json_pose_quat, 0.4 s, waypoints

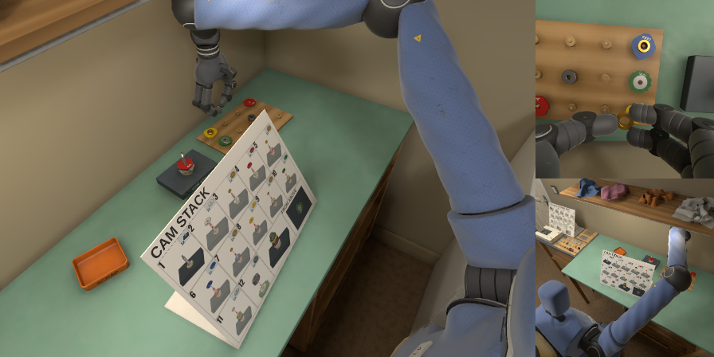R 917 -309 112, -1 1 -100, -6 100 1, 10, tips 0 -19 158, 15 14 160, -15 13 160. Base. Camera 245 228 738, 44 -49 -75, -77 -64 -3
{"arm": {"position": [0.917, -0.309, 0.112], "rotation": [0.004, 0.029, -1.000, -0.004], "gripper": 0.010, "thumb": [0.000, -0.019, 0.158], "index": [0.015, 0.014, 0.160], "middle": [-0.015, 0.013, 0.160]}, "base": [0.000, 0.000, 0.000]}

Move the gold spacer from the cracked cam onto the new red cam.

{"arm": {"position": [0.954, -0.457, 0.081], "rotation": [0.002, 0.028, -1.000, 0.000], "gripper": 0.000, "thumb": [0.000, -0.012, 0.155], "index": [0.015, 0.008, 0.157], "middle": [-0.015, 0.007, 0.157]}}
